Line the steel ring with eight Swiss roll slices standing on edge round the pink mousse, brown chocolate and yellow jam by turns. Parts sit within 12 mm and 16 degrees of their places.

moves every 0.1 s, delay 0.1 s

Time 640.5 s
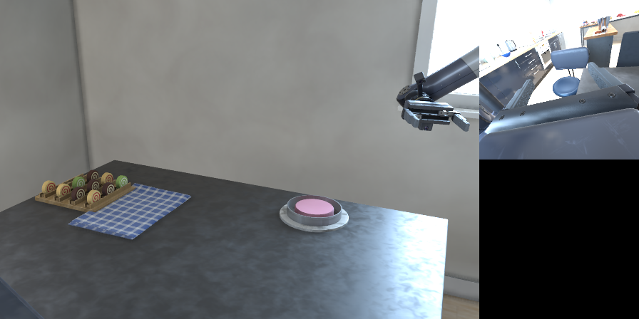C519 R625571521497507400400494503110e677510543

hold
R501500500 B499497502
B497490509
B494480518
B491469526
B489460534
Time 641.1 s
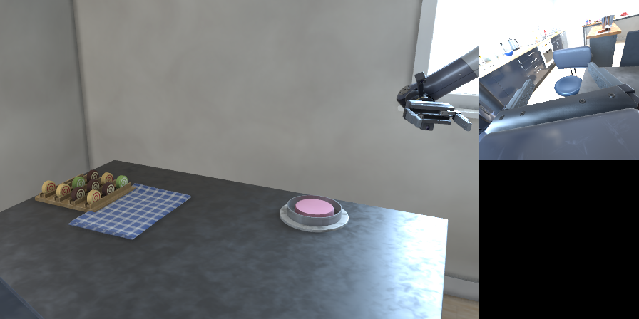C519 R627571523500507400400494499110e678510545

B487452541
B485446546
B484440551
B483436555
B483435555
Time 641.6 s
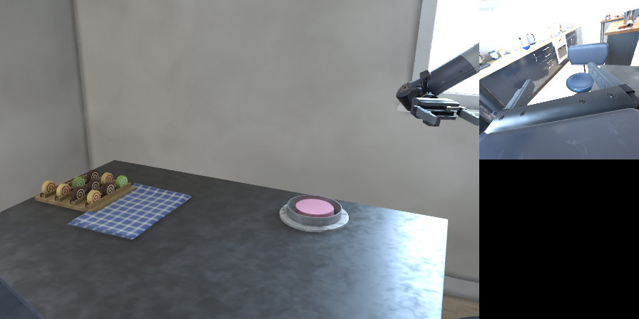C519 R640571534517507402402494483110e686510564

B483434557
B484437554
B485440551
B486445547
B487451542
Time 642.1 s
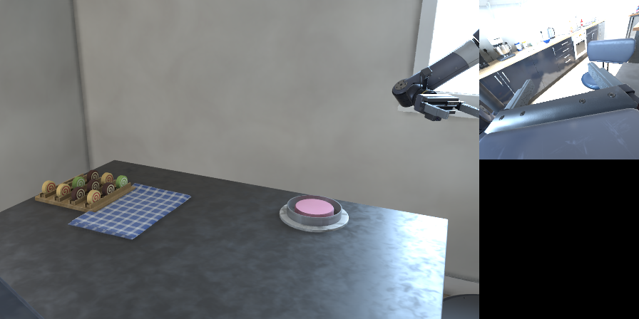C519 R652571550537507407407494463110e691510589

B488458536
B490468528
B493477521
B496486513
B499494505
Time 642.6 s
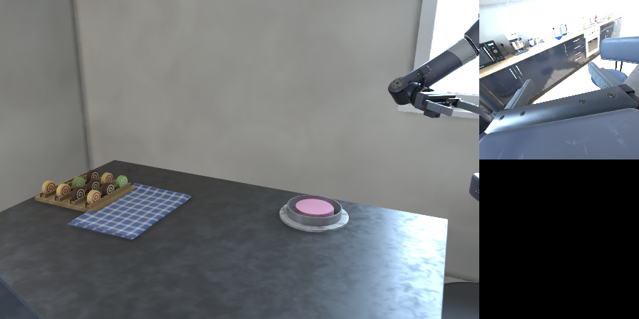C519 R658571560547507412412494453110e692510604

B502497501
B504494501
B506489503
B508484505
B511480507
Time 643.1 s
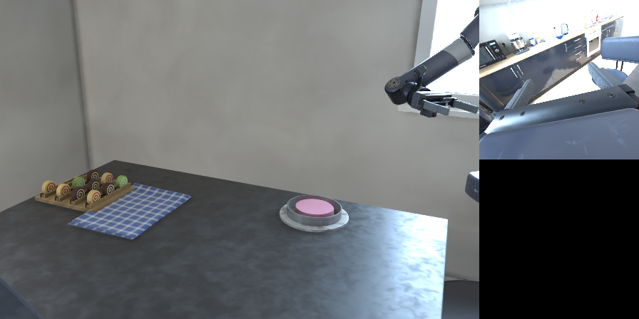C519 R655571562548507412413494452110e690510606

B513476508
B515472509
B517468510
B519465512
B521462513
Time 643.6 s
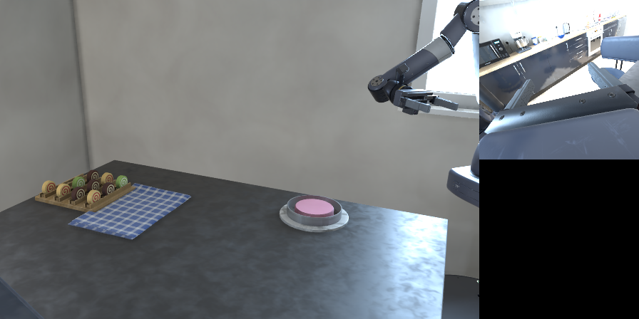C519 R644571570551507414414494449110e678510615

B523458514
B525455514
B527452516
B528449517
B529447517
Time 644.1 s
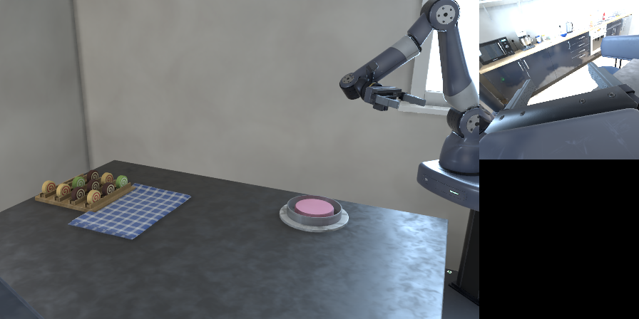C519 R624571585556507417418494444110e653510633

B531444518
B533441520
B534440520
B535438520
B535436521
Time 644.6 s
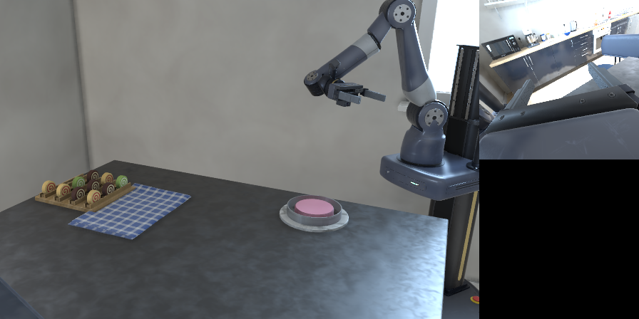C519 R598571600562507422422494438110e624510650

B535437521
R501499500 B536437521
B537435522
B536435522
B536435521
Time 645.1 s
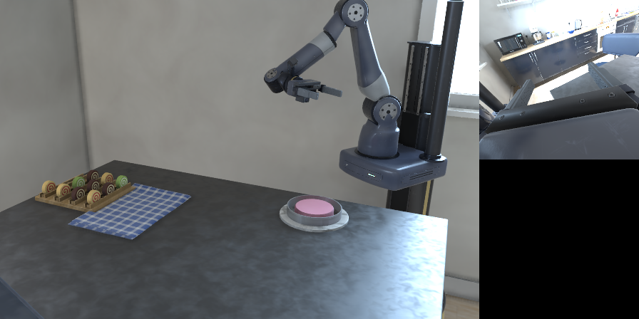C519 R571571613567507426427494432110e597510664

B536434521
B537434522
B536437521
B535438521
B535438521
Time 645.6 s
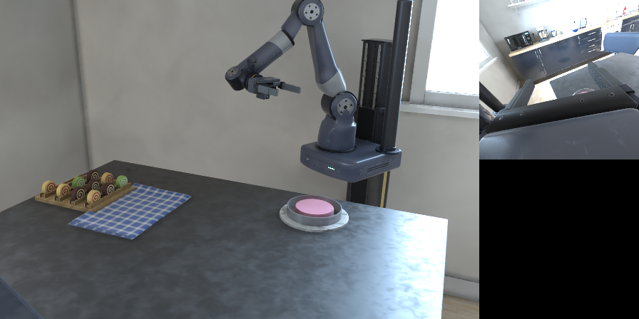C519 R538571627574507433433494426110e555510681

B534439520
B533440519
B531444518
B530446518
B529447518
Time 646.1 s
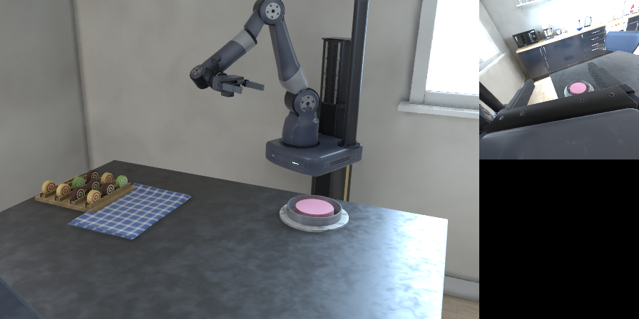C519 R512571636578507438438494422110e529510689

B528450517
B526453516
B524456514
B522460513
B521462512
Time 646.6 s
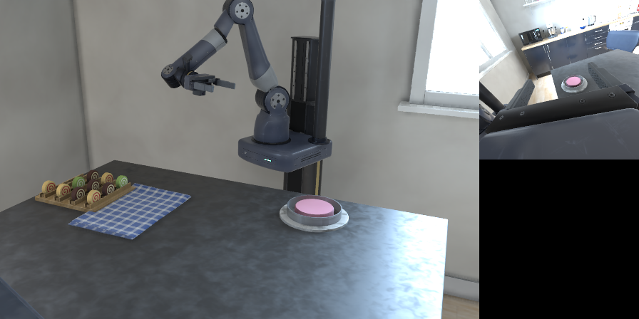C519 R487571642582507443443494418110e497510697

B519466511
B516470510
B514474509
B512478507
B510481506
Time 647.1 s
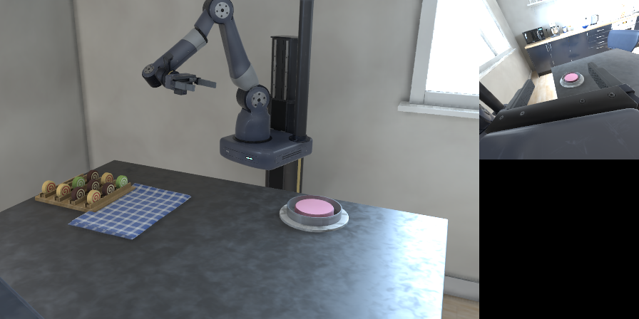C519 R472571645584507446446494416110e480510700

B508485505
B506490504
B503494502
hold
hold
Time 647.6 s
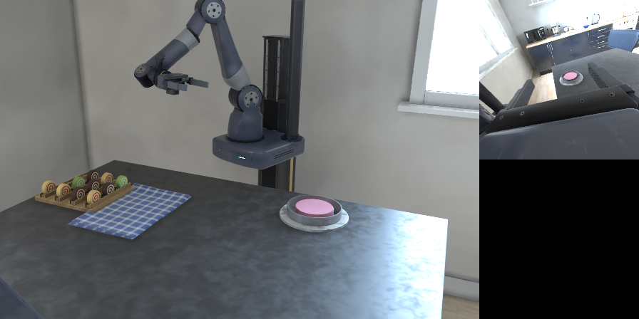C519 R468571645584507447447494415110e475510701

hold
hold
hold
R489500498502505504460
R477500495504510509460
R471500494505513510460
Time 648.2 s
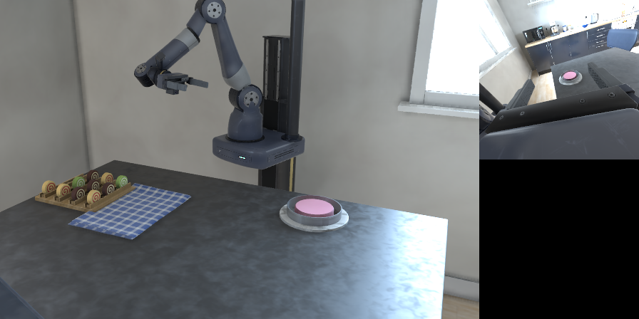C519 R466571645583509445445494417110e476510702

R469502493505514510460
R467504493506515509460
R465506493507516507460
R463509494507516506460
R464512494507516504467
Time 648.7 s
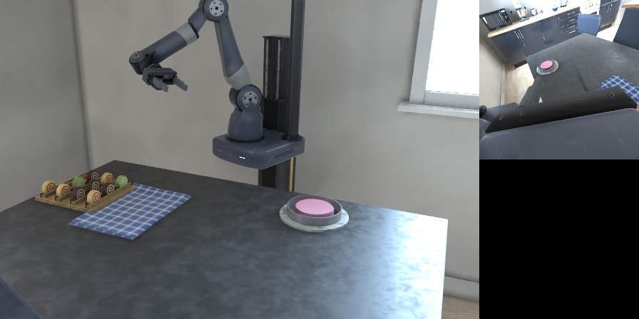C519 R448573641562529427426491433065e478508705

R463516494507516503500
R464519495508516501500
R465521496508516500500
R465524497508517500500
R466526497508517499500
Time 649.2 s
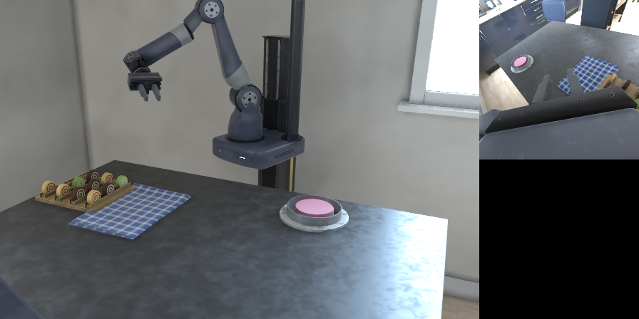C519 R429582638538542418410496456032e474510706

R466528498508517499500
R467529498508516499500
R467530499508516498500
R466532499508517498500
R466534499508517498500
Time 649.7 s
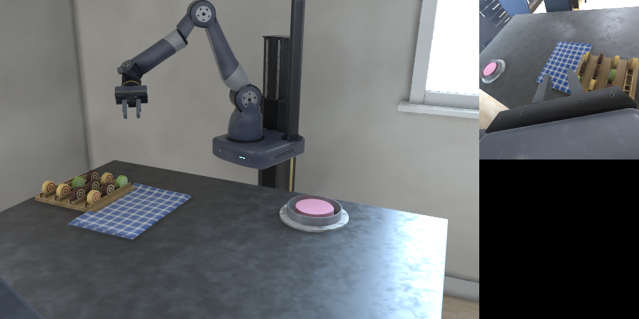C519 R410598636514554417401503485032e466514704

R467533499508516499500
R466534500508517499500
R465533501507517500500
R464533501507517501500
R466529502506515501500
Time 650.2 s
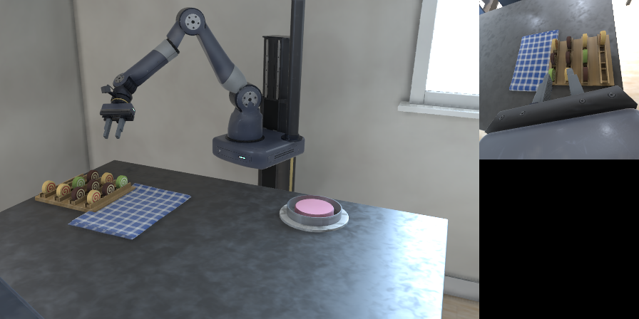C519 R391616636491565425402505517032e456521699

R470522502505513502500
R475516502504511502500
R481510501502508502500
R490505501501505502500
R497500501
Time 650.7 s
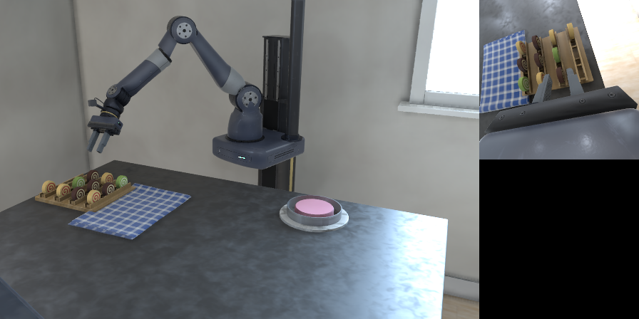C519 R375628636472571435408501539032e449528695

R501499501500500500500
hold
hold
R501499500
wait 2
R501498500
hold
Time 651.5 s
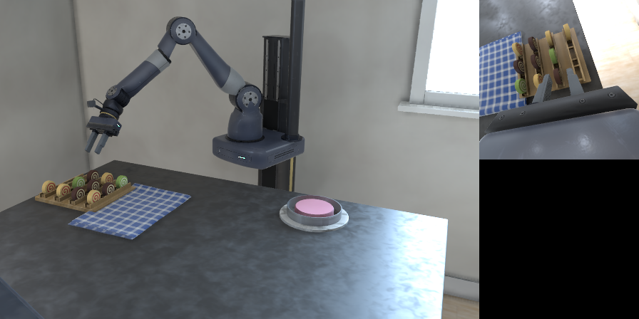C519 R375628636472571435408500540032e449528695

hold
hold
R504507496
R506514491
R505521487
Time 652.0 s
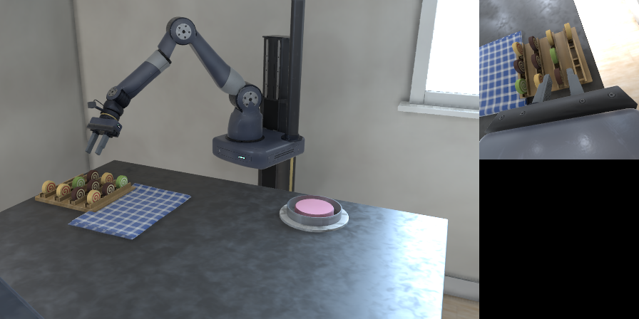C519 R376630635472571435408500540032e449528694

R502523487
R500522489
R499518491
R498515493
R498511496
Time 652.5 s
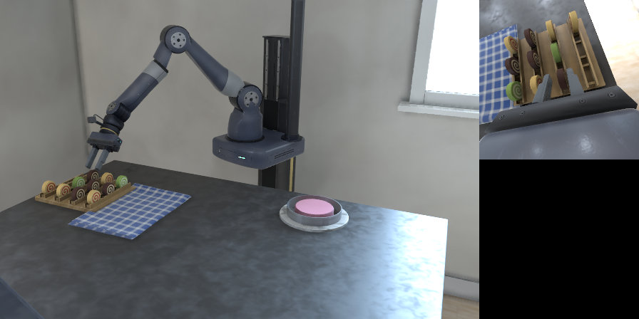C519 R376642629472571435408500540032e444535689

R499507497
R500504498
hold
hold
R501499501500500501484
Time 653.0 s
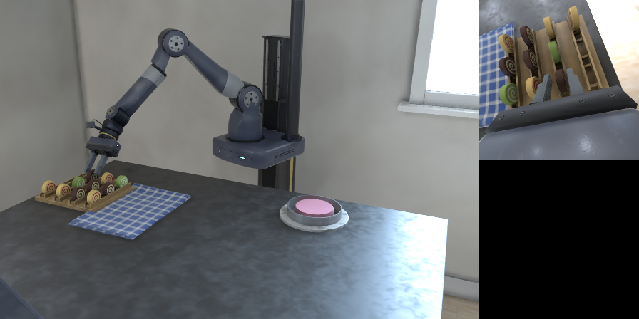C519 R375645627472571435408500540032e442539687

hold
R500500500
hold
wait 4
R501499501500500500497
hold
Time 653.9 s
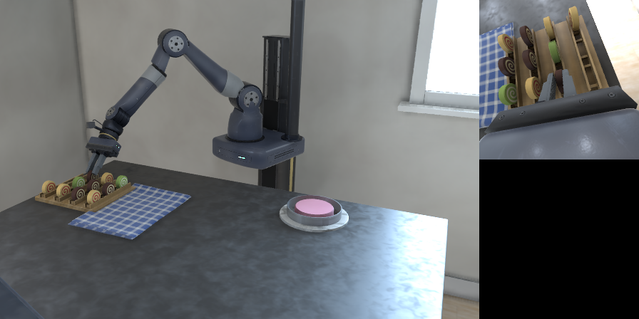C519 R375645627471571435408499540016e442539687

hold
hold
hold
hold
R501490500499500500500
R502481500
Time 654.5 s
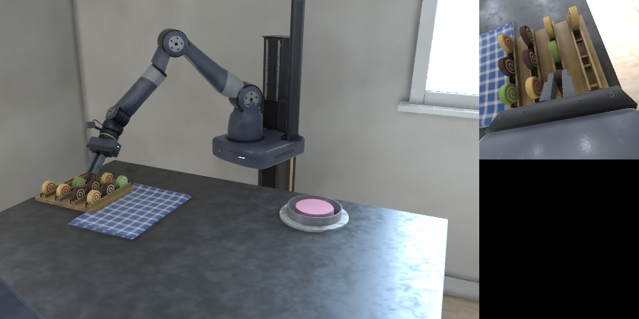C519 R375645627471571435408500540014e442539687

R506474498499498500500
R514472495499497500500
R528476490500495499500
R541482485501492498500
R548487482501490498500
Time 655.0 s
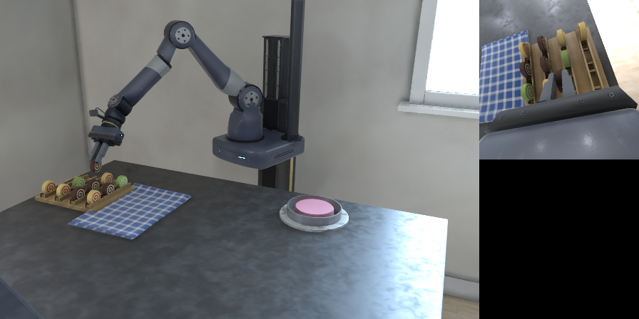C519 R384632624476570433406501534014e452528688

R549491482501490498500
R550494481501490497500
R550496481501489496500
R550497482501489497500
R551497482501488497500
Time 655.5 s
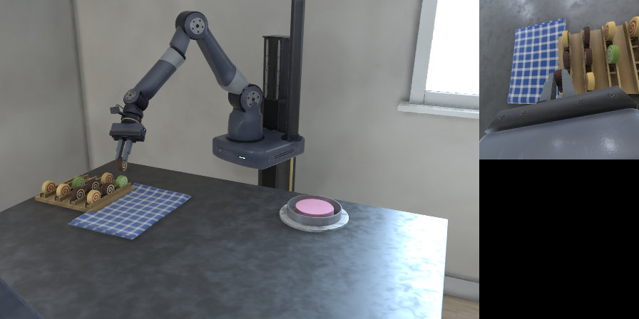C519 R408629615491572432402505518014e460523685

R550497482501488497500
R550498482501487497500
R548498482501487498500
R549498482501487498500
R549499482501487498500
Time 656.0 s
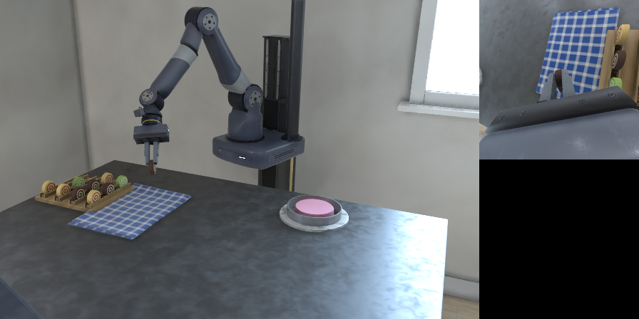C519 R438628604511574434401509493014e471519679

R549499482500487499500
R549499482500487499500
R550499482500486499500
R550499482500486499500
R550499482500486499500
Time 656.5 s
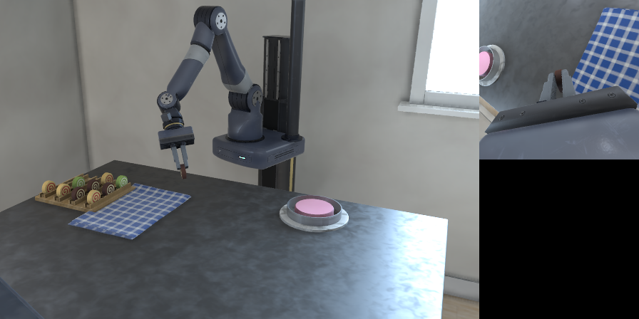C519 R462628595527575439405511471014e478518674

R550499482500485499500
R549500482499485499500
R549500482499486500500
R549500482499486500500
R549500482498486500500
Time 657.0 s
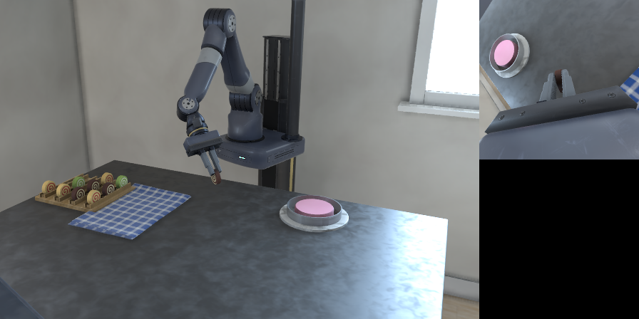C519 R492628584544574449417511445014e488521664

R548500482498486500500
R548500483498486500500
R549500483498487500500
R550501482497487500500
R549500482496487500500
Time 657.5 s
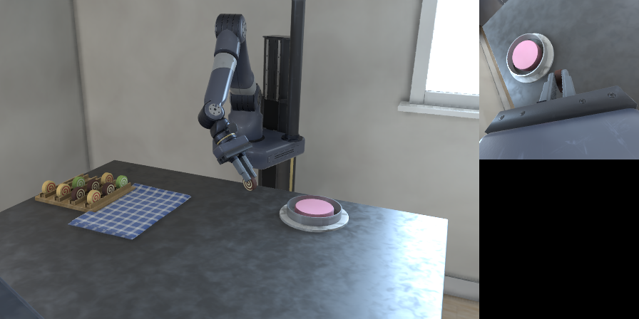C519 R519629574555573460434509425014e498526655

R549501482496487500500
R548501482496488500500
R546501483496489500500
R543501485496489500500
R534502488497491500500
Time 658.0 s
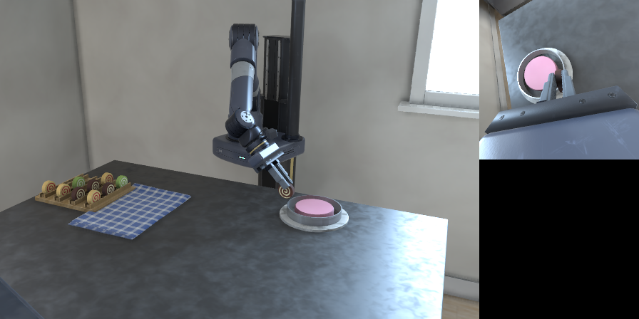C519 R543630565563571468452503412014e507532648

R526503491498494500500
R519504494498496500500
R515504495498497500500
R508502498
R502500500
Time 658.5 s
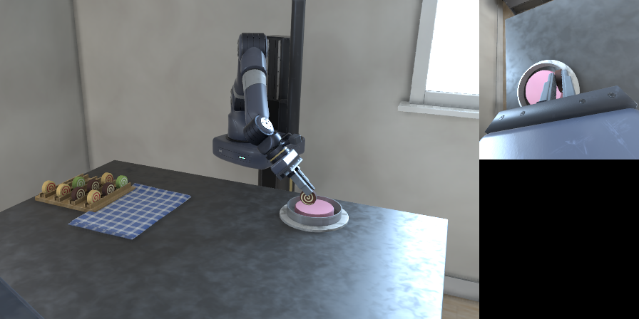C519 R557632560566570473462500407014e514539643

hold
hold
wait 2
R499499502
hold
R499499501
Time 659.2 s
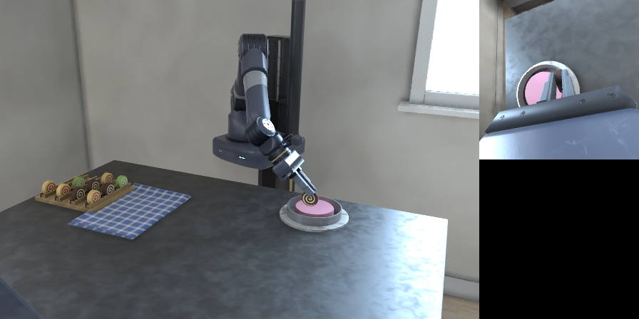C519 R558632560566570473462499407014e514539642

R499499501
hold
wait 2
R500507501500499500500
R500514500
R500519499
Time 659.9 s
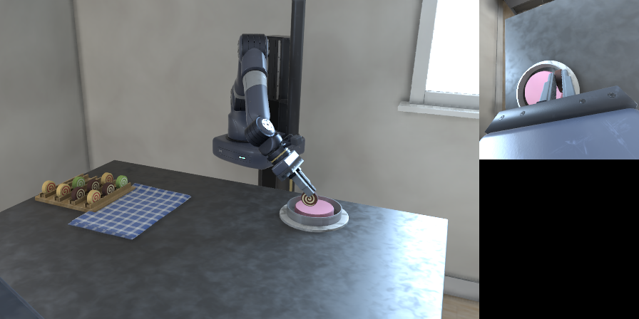C519 R558633560566570473463499407014e514540642

R500519500500500499500
R500520501
R500516501500500500500
R500512501
R500507501
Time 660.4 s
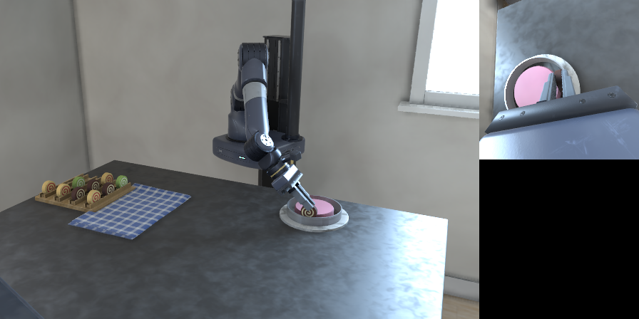C519 R558644559566570474463500407014e514546637

hold
R500500501
hold
hold
R499499501500500500508
hold
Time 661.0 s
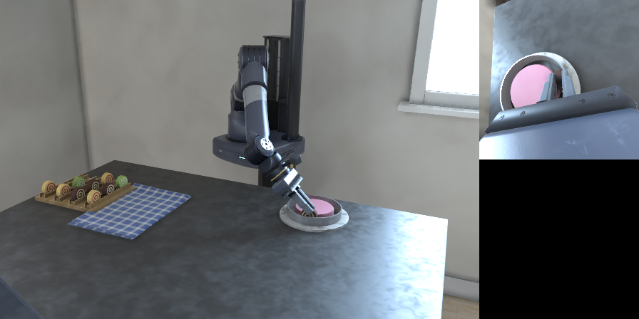C519 R558646559566570474463500407014e514548637

hold
hold
R500495501500500500510
R500487501
R493481502500502500500
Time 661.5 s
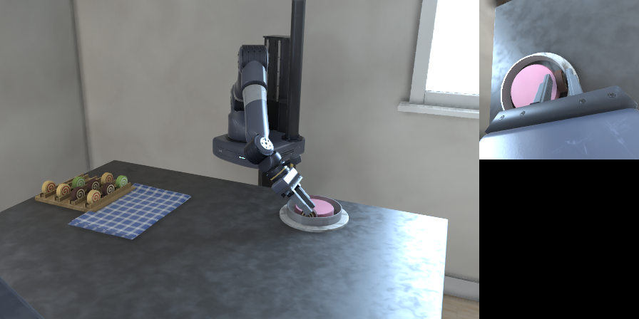C519 R558645559566570474463500407032e514547637

R481481504501506500500
R467483506502510501500
R455489508503513501500
R449493509504514501500
R446495509504515501500
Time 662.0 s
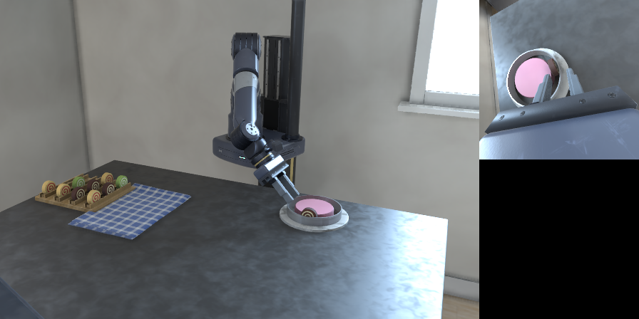C519 R542637561561572466449503414032e508538643

R447497509503516501500
R447497509503516500500
R446497509503516500500
R447498509503515501500
R447498509502516501500
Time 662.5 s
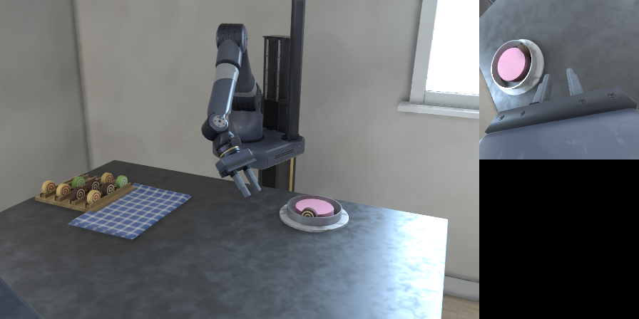C519 R509636566547575453424508436032e494531651

R447498509502516501500
R446498509501516501500
R445498509501516501500
R447499509501515501500
R447499509500515501500
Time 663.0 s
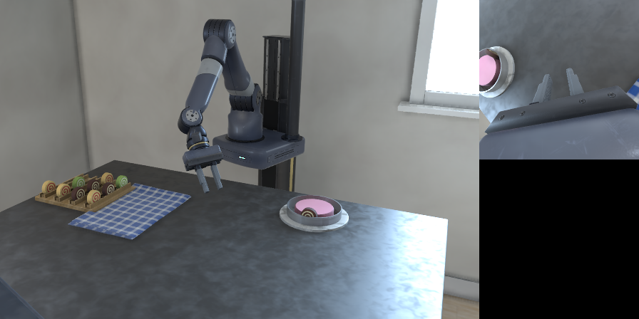C519 R483635570533577444409508458032e486528656

R446499509500515501500
R446498509500516501500
R447499509499515502500
R447499509499515502500
R446499509499515502500
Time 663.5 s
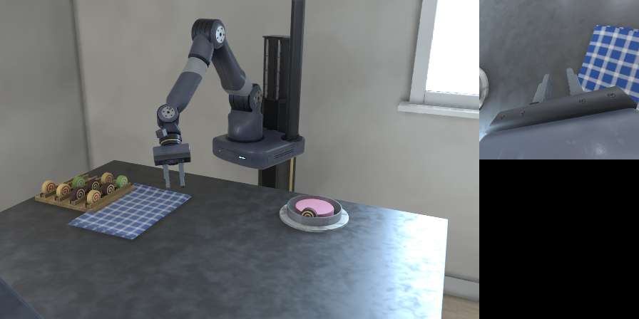C519 R454635574514577437401506485032e476528660

R446499509498515502500
R447500510498514502500
R446499509498514502500
R448499509498513502500
R446500509497513503500
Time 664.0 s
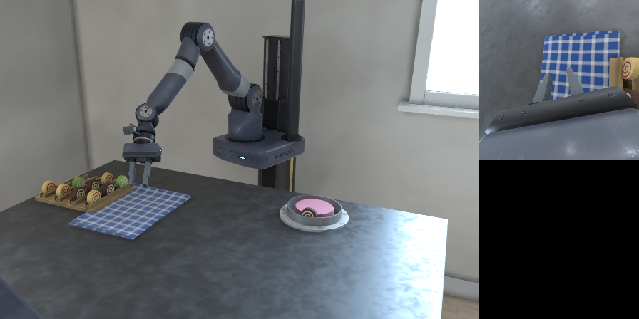C519 R425635578495575434401503512032e467531664

R447500509497513503500
R449501509497513502500
R455501508497511502500
R464502506498509502500
R472503505498507502500
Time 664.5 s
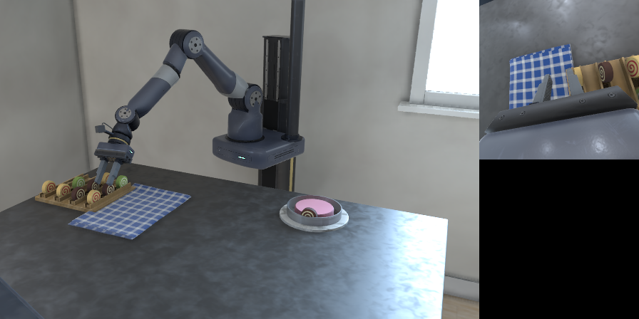C519 R398636582477571433406501533032e457538665

R480505504499505502500
R488505503
R495502501
hold
R500499501500501500500
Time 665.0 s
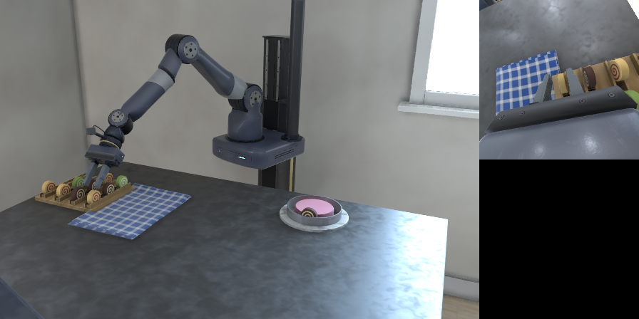C519 R390638583472570434408500539032e453542665

R501499501
hold
R501502501
R501507501499500500500
R501512500
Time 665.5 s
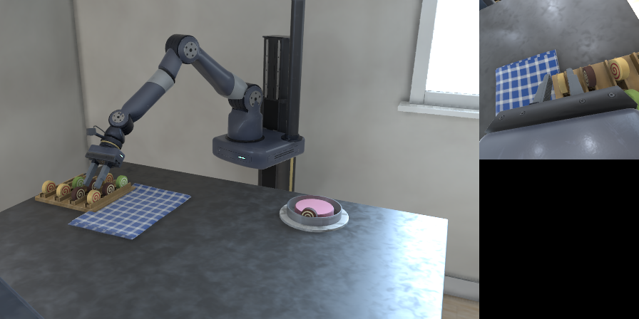C519 R390639583471570434408500540032e453542665

R501513500
R500509500
R500506501
R500504501
hold
